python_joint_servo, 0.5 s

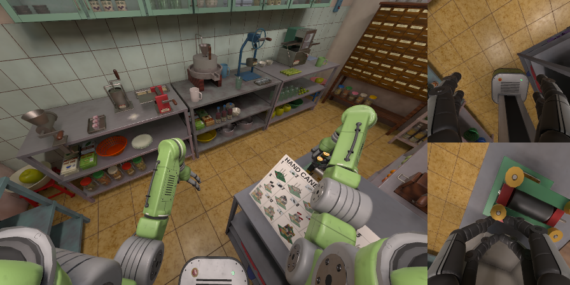R joints 34 18 78 17 59 -147 148, 507 -482 174, 0 0 -100, -54 -84 0, 14, tips 18 -14 147, 18 15 146, -18 7 147, -18 -6 147. L joints -8 -34 89 60 116 152 -146, 435 148 88, 0 0 -100, 0 -100 0, 126, tips 18 74 147, 18 -74 147, -18 -74 147, -18 74 147. Torso joints 687. Base. Camera 114 0 715, 69 1 -72, 1 -100 0
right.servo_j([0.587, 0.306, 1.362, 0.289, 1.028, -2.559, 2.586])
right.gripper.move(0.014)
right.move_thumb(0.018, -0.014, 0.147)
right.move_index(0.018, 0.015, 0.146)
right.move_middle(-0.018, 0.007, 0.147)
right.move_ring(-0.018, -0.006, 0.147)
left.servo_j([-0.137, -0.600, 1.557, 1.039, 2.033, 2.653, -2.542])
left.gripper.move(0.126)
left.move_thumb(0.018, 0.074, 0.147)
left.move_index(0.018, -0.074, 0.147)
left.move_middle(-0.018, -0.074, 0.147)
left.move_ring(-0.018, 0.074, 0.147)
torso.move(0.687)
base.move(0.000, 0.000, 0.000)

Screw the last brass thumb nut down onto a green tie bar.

right.servo_j([0.584, 0.316, 1.372, 0.253, 1.008, -2.530, 2.678])
right.gripper.move(0.000)
right.move_thumb(0.019, 0.010, 0.134)
right.move_index(0.018, -0.019, 0.128)
right.move_middle(-0.018, -0.023, 0.127)
right.move_ring(-0.018, 0.025, 0.126)
left.servo_j([-0.138, -0.595, 1.555, 1.035, 2.033, 2.653, -2.541])
